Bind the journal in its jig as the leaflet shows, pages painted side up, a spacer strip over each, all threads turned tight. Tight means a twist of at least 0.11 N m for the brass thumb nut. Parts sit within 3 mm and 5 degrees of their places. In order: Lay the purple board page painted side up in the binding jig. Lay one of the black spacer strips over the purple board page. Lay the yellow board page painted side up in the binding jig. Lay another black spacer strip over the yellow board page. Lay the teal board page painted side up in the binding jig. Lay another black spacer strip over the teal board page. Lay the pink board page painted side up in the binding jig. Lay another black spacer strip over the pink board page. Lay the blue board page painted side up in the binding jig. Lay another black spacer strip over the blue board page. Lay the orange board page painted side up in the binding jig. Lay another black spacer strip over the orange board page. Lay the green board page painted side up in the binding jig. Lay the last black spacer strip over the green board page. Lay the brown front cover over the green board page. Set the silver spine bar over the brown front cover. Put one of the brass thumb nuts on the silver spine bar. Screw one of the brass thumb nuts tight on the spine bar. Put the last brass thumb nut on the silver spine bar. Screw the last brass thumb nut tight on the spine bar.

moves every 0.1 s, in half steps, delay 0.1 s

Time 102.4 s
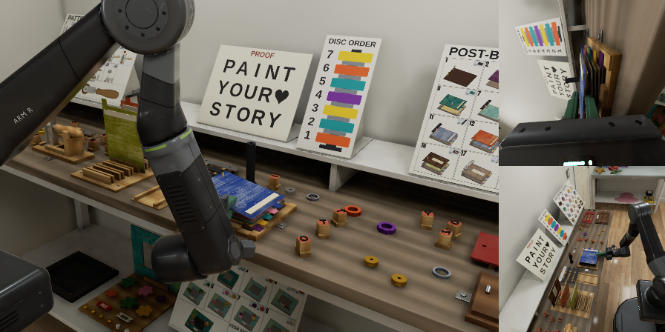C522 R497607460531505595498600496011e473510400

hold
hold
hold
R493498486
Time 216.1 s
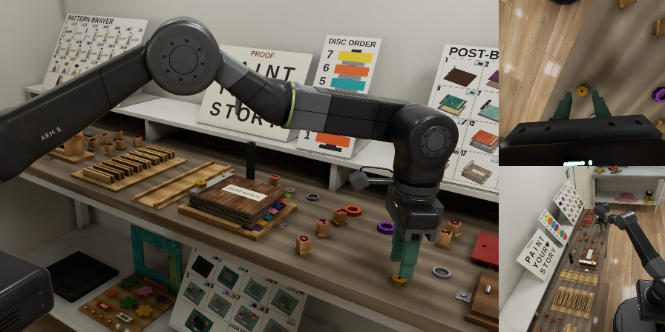C522 R570612410501600500501500600038e480526414

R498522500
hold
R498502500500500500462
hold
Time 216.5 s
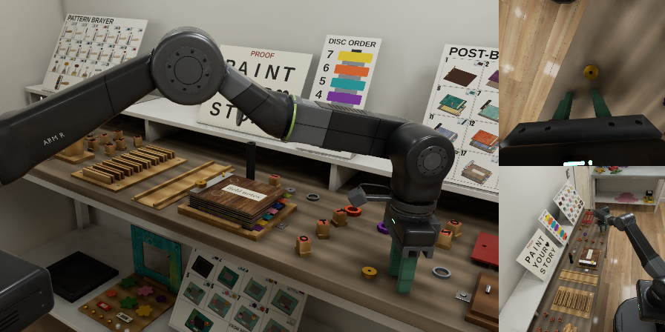C522 R570618410500600500501500600038e482529414

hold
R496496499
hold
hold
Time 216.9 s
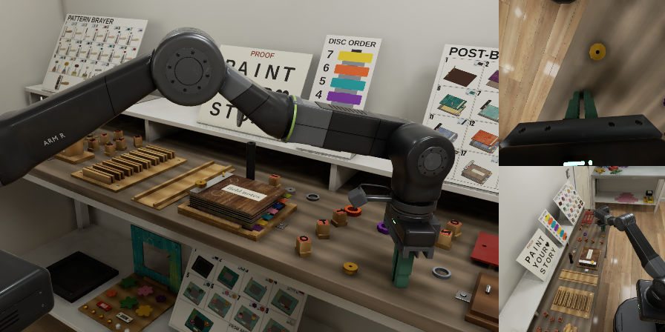C522 R570618410500600500501500600000e482529414

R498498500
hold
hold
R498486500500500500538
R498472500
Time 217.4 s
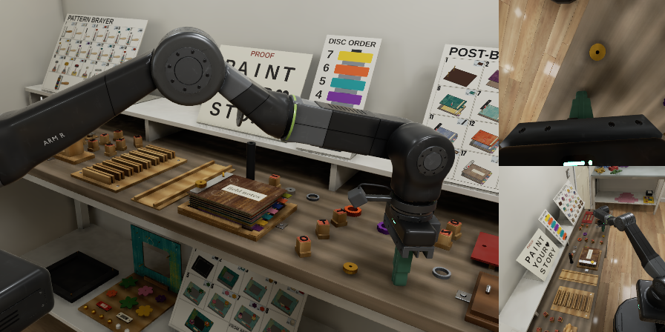C522 R570618410500600500501500600000e482529414

R496456499
R496450499
R496458499
R498474500
